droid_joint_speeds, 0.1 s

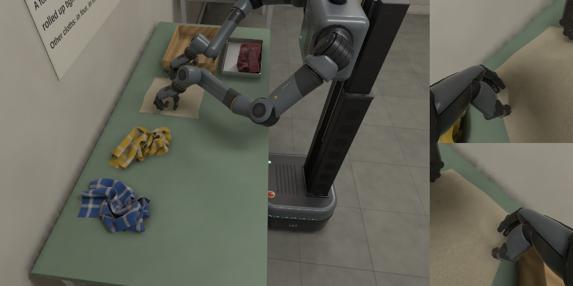R joints 62 48 -87 90 33 -52 85, 661 -133 27, 0 0 -100, 100 -7 0, 40, tips 17 19 124, 26 75 125, 6 75 125, -13 41 67. L joints 38 23 -45 79 16 -63 47, 677 82 27, 1 0 -100, -100 7 -1, 40, tips 17 -18 124, 26 -75 125, 6 -75 124, -13 -40 67. Torso joints 668. Base. Camera 391 1151 963, 5 -68 -73, -100 -8 1

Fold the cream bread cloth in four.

[-0.01, -0.02, 0.00, -0.02, -0.01, 0.01, 0.01, 0.59, 0.000, 0.000, 0.000, 0.000, 0.000, 0.000, 0.000, 0.000, 0.000, 0.000, 0.000, 0.000, 0.01, -0.01, 0.00, -0.02, 0.00, 0.01, 0.00, 0.58, 0.000, 0.000, 0.000, 0.000, 0.000, 0.000, 0.000, 0.000, 0.000, 0.000, 0.000, 0.000, -0.001, 0.000, 0.000, 0.00]
